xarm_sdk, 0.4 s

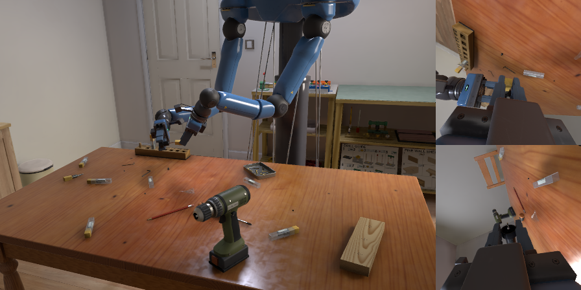R 640 -173 894, 69 68 -25, -28 -7 -96, 30. L 585 -93 909, 11 -56 -82, 80 54 -26, 16. Base. Camera 1563 930 1367, -72 -62 -32, -64 76 -3
right.set_servo_cartesian([640.1, -173.2, 894.0, -104.5, 8.2, -47.6])
right.set_gripper_position(271)
left.set_servo_cartesian([585.4, -93.4, 909.0, -162.4, 30.6, 133.5])
left.set_gripper_position(145)
base.move(0.0, 0.0, 0.0)

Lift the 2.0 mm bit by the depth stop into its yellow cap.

right.set_servo_cartesian([636.5, -166.1, 891.3, -104.2, 8.9, -47.4])
right.set_gripper_position(186)
left.set_servo_cartesian([585.0, -93.1, 909.4, -162.4, 30.6, 133.5])
left.set_gripper_position(0)
base.move(0.1, -0.1, 0.0)
